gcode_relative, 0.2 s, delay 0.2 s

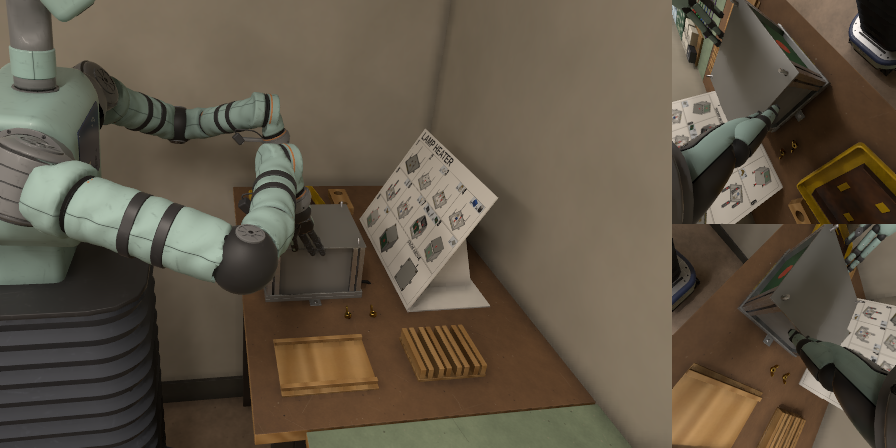R 470 -86 142, 20 -57 -80, 41 79 -46, 27, tips 46 87 63, 23 123 79, 4 130 84. L 476 284 141, 20 56 -80, -39 80 46, 26, tips 46 -87 62, 22 -122 80, 5 -131 83. Base. Camera 287 -994 708, 22 86 -46, 98 -20 8

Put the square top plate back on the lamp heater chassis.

T1 G91 G1 X0.4 Y-6.7 Z5.1 A0.0 B0.0 C0.0 S31.9
T1 M100 (index) -0.6 -0.9 2.3
T1 M100 (middle) -0.3 -0.4 0.0
T2 G91 G1 X1.1 Y8.7 Z3.2 A0.0 B0.0 C0.0 S31.2
T2 M100 (middle) -0.8 0.8 1.6
